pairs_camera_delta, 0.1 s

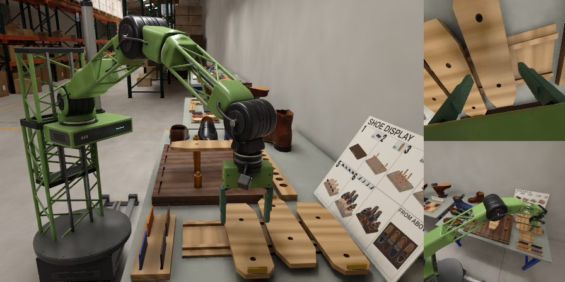R 80 185 764, -1 96 29, -100 1 -7, 95. Base. Camera 467, 1 -96 -29

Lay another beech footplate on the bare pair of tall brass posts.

position x=-1 y=+3 z=+1 | base forward=+0 left=+0 turn_left=+0.0
